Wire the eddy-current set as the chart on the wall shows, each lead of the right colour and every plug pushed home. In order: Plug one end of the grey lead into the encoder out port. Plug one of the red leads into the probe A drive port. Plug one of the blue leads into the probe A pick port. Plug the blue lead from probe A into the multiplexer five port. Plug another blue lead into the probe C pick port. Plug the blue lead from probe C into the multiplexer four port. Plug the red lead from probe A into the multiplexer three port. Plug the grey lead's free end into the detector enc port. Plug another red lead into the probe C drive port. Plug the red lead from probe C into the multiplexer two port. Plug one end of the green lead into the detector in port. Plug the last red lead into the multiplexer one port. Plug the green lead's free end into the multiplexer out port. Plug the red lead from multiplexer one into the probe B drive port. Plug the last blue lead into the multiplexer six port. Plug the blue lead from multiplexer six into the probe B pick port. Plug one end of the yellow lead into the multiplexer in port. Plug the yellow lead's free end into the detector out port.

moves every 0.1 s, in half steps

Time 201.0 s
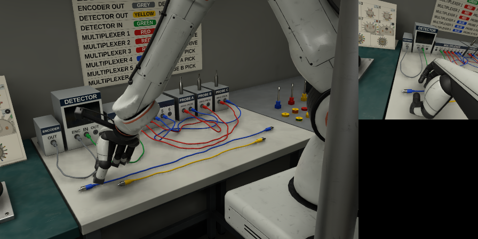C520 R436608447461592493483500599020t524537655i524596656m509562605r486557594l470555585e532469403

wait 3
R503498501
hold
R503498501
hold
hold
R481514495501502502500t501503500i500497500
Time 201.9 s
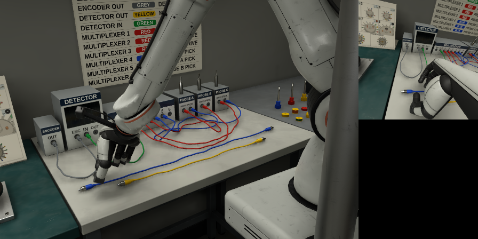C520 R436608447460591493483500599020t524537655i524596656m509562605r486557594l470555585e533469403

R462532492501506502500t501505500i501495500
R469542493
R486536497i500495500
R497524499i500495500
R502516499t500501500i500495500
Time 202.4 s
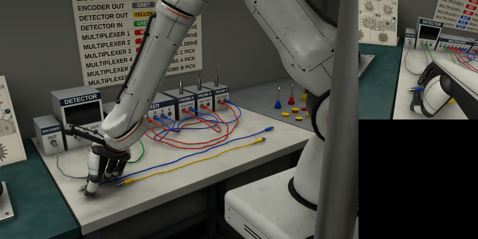C520 R429617446460591494485500599011t525543655i525588657m509562605r486557594l470555585e522475404

R502506499t500502500i501495500
Rt500503500i501495500
Rt499504500i500495500
Rt499504500i500495500
Rt499504501i500496501
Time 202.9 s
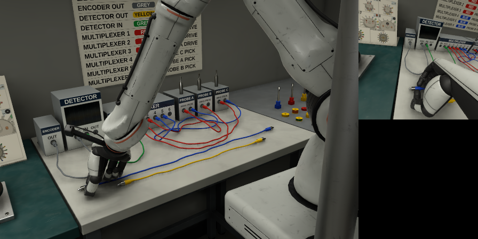C520 R429617446460591494485500599004t525546654i526581656m509562605r486557594l470555585e522475404

Ri500496501
Rt500504500i501495500
Rt500500499i501499498r500500499l500500499
Rt500503498i501497497m500500497r500501497l500501497
Rt500504498i501496497m500499495r500500496l501500496
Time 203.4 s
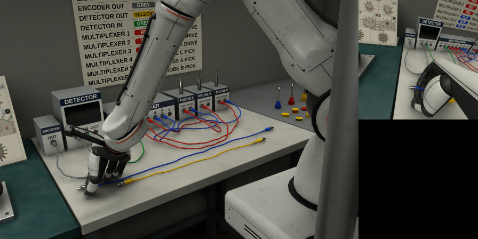C520 R429617446460591494485500599000t525549654i527578656m509562604r486557593l470556584e521475404

Ri500496498m500500495r500500496l501501496
Rt500505499i500495499m500500495r500500496l501501496
Rm500500496r500500496l501501496
Rt500506499m500500496r500501496
Ri501495498m500500496r500501496l500501497
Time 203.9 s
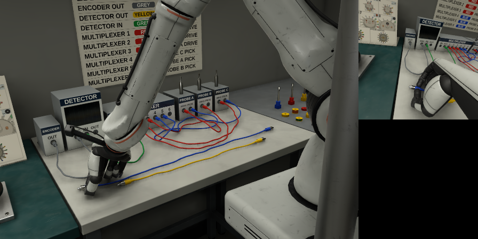C520 R429617446459591494485500599000t525549654i526577656m510562596r486557586l470557578e522475404

Rm500500496r500501496l500501497
R504498500500502500500t500507497i501494497m500500496r500501496l500501497
R507478508500506500500t500508497i501493497m500501496l500501497
R514454518498508501500t500507497i501494497r499502498
R533442543496516502500t500506497m500502498r499502498l500501498
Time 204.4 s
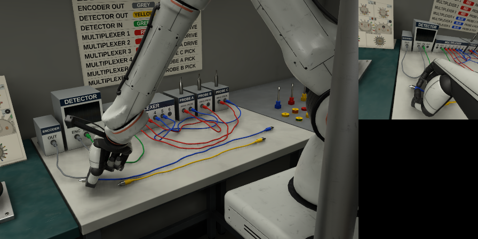C520 R431611449459591496491501600000t525550654i526577656m510563590r486559581l469559573e525473404

R550446566494524502500t500507497
R558454580494528502500t500508497i501493497r500502499
R560462584494528502500i502493496
R561468586496530502500t501509497i502491496
R563474587496530502500t501509496
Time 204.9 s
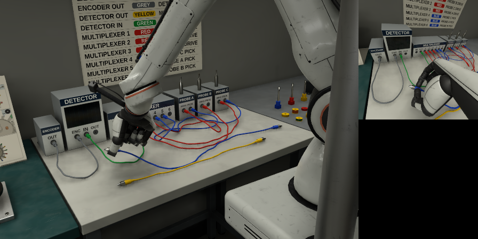C520 R447600472456590502517506598000t525551655i527577657m510564589r486561580l469559572e537467407

R564480588496530502500
R564486588496530502500
R562488589496532502500
R564492588494532502500
R563498587496530502500
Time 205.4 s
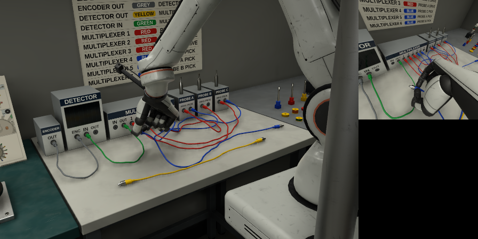C520 R464597497455589510544513589000t525550655i527577657m510564589r486561580l469559572e542467414

R563500587496530502500t501508497i501493496
R563502587496530502500t501509496i501492496
R561502587496530502500i501491495
R561506587496530502500
R564508588496530502500
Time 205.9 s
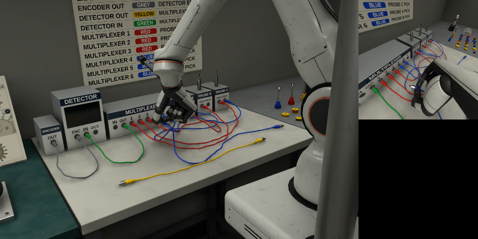C520 R480599522457589517566518573000t525550655i526577657m510564589r486561580l469559572e542470424

R563510587496530502500
R559514588498532501500
R551518589498530501500
R542524589496528502500
R519526572498522501500
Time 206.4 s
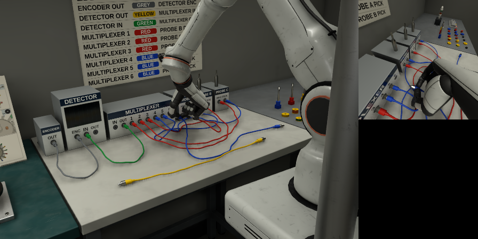C520 R494604547460589524583523551000t525550655i526577657m510564589r486561580l469559572e541479439

R495524552500516500500
R489514526
hold
R499498498502500499500
R499496498t500507497i501494497
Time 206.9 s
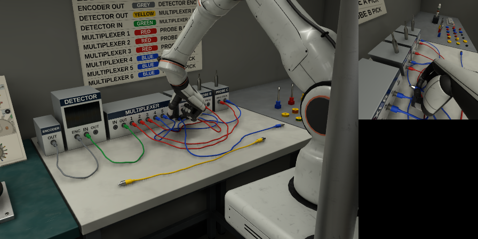C520 R492607552462589526585523547000t525550655i526577657m510564589r486561580l469559572e538485445

Rt500504498i501496498
Rl500500501
Rr499500500
Rt500505498m500500501
R501498497
hold
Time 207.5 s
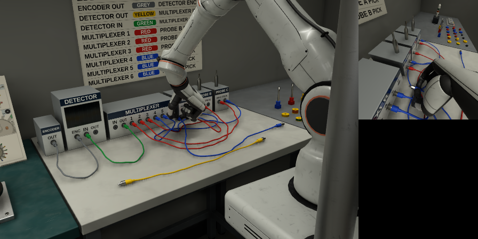C520 R492607552462589526585523547000t525550655i526577657m510564590r485561580l468559573e537485445

hold
hold
hold
R493498516497498497500
R485496532491496495500
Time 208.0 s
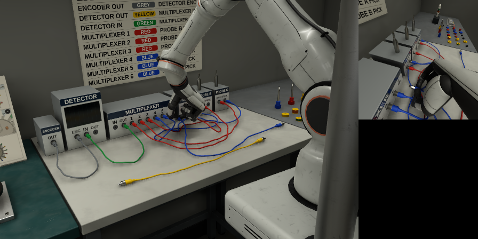C520 R492607553463589525585522548000t525550655i526577657m510564590r485561580l468559573e537486446

R482498535
R483498528t501506497i501495497
R489498520t501507497i501494497
R493498514t501508497i501493497m500500499l501500500
R495496509t501509496i501492496
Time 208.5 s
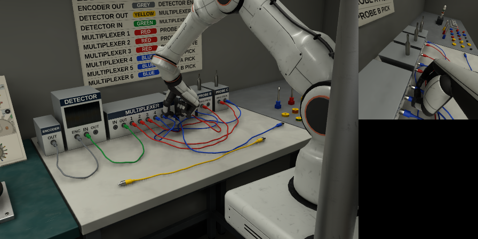C520 R488607560464591521585523548000t525550655i526577657m510564590r485561580l468559573e534493451

R496496506t501507497i501493497
Rt502508496i502492496r500500499
Rt502509496i502491495
R499496503
hold
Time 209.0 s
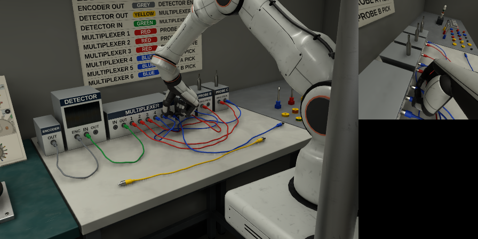C520 R487607561464591521585523548000t524551655i527577657m510564589r485561580l469559572e534493451

hold
hold
hold
R496496506t503512495i502489494
R493494509t504517491i503484490m500500501r500500501
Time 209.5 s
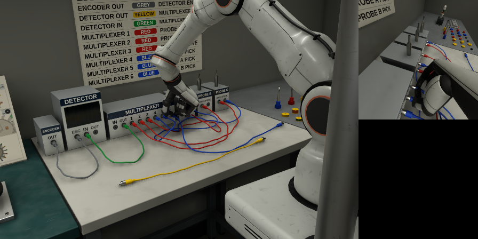C520 R487607561464591521585523548000t523551654i527577657m510564589r485561580l469559572e534494451

R491494510t504519490i503483489r500501500
R491494510i503481489
R490494513t505519491i503481489m500500499r500500499
R490492513t507519491
R489492511
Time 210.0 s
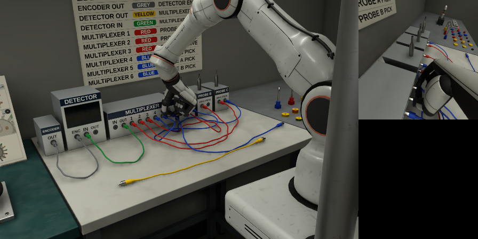C520 R485607563464591521585523547000t522552654i527577658m510564589r486561580l469559572e533495452

R492494507
R494494507
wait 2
R495494504t504510496i501490495
Rt501500500i500499500
R498496501t500499500i500501500
R499496498t500498500i501502500
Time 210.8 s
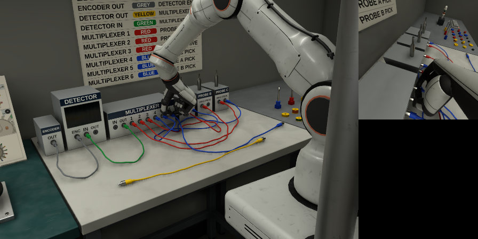C520 R485607563464591522585523548000t522551654i526578658m510564589r486561580l469559572e533495452

R502492495t499497500i500502500
R508484493t500497500i500502500
R524468484499504498500t501492500i498511499m500498506r500497504l501498503
R544456476501508497500t502488501i498515498m499499508r500496505l501497505
R569460474503516497500t501486500i498516498m499499508r500498509l501497508
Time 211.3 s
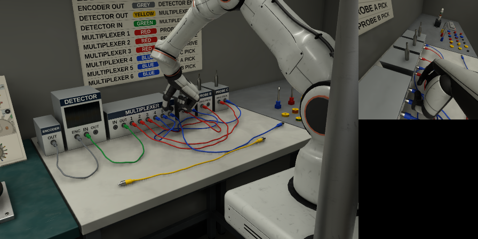C520 R490601560465591523586522545012t522542655i525589657m509562594r486558583l469557575e536489449

R591476474500524494500t501492500i499509499m499500509r500500506
R601490477499528492500t500498500m500500508r500500504l500500504
R601496478501528493500t501501500m500500506r500500503l500500502
R606498479501528493500r500500503l501500503
R604498479501528491500r500500503
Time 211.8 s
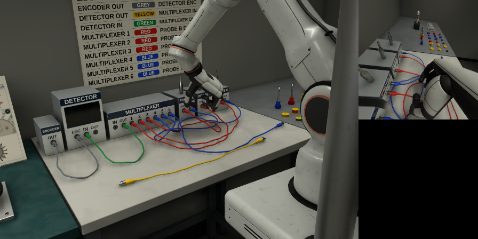C520 R517597554476592532596516523023t524535655i524598656m509562605r486558591l469556582e544481444

R604498479501528491500m500500501r500500502l501500502
R601500478501528491500r500499502
R601500478501528491500
R604504479501528491500i500499500
R602508480501528491500
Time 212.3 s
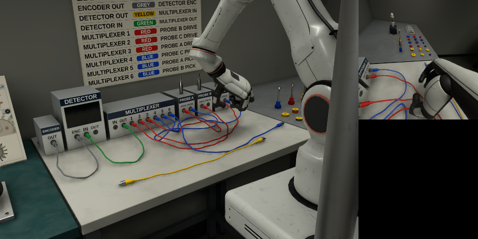C520 R546598549492592537600510498023t524535655i524598656m509562605r486557594l470556584e551478443

R602510480501528491500
R599516479501528491500
R599522479501528491500
R598528480501530491500
R596530481503528490500
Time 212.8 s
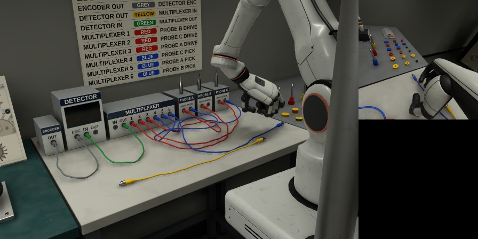C520 R574603544508592538596503472023t524535655i524597656m509562605r486557594l470556584e557479447

R578526484501520493500
R559520487500514496500
R533510491
R509502496
hold
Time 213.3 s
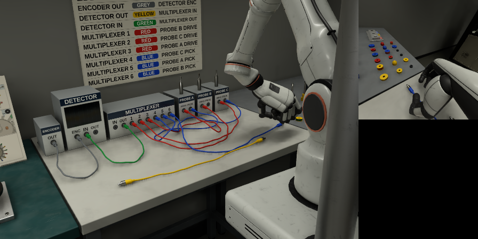C520 R588607542515592538593501462023t524535655i524597656m509562605r486557594l470556584e561482451

hold
R509516516500504500500t500503500i500498500
R515534531500508500500t500505500i500495500
R512542525500508500500
R505534511t500503500i500495500
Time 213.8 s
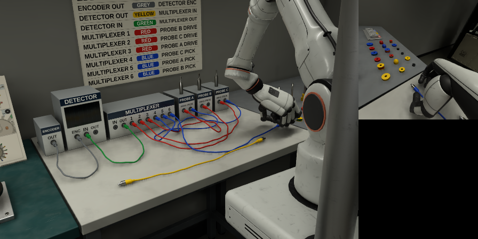C520 R590613546517592536591500458018t524539655i524594656m509562605r486557594l470556584e561488457

R503524501i501495500
R501516497t501502500i501495500
Rt500502500i500495500
R499504498t500503500i500495500
Ri500496500
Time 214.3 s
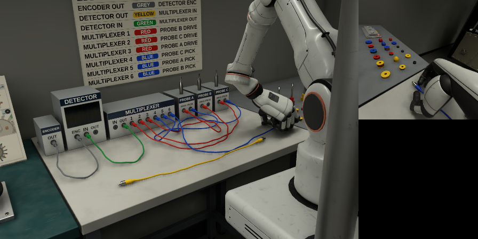C520 R590617547517591537591500458011t525542654i525588656m509562605r486557594l470556584e561490459

Rt500503501i501496501
Rt500503501i501496501
Rt499504501i500496501
Rt499504500i500495500
Rt499504500i500495500
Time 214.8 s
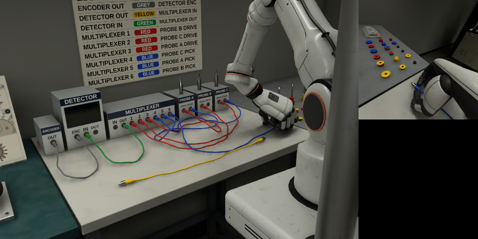C520 R590617547517591537591501458003t525547654i526581657m509562605r486557594l470556584e561490459

Rt500499500i500499500
Rt500501500i500499499m500500499r500500499
Rt500503499i500497498m500500496r500500496l500500497
Rt500504499i501496498m500500495l501500496
Rm500500495r500500496l501501496
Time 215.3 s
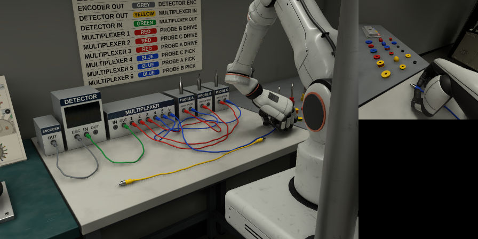C520 R590617547517591537591500458000t525549654i526578656m509562602r486557591l470556582e561490459

Rt500505498i501495498m500500496r500500496l501501496
Rt500505499m500500496r500500496
Rm500500496r500501496l500501497
R500496496t500506499i501494498m500500496r500501496l500501497
R497476499500496500500t500508498i501493497m500500496r500501496l500501497
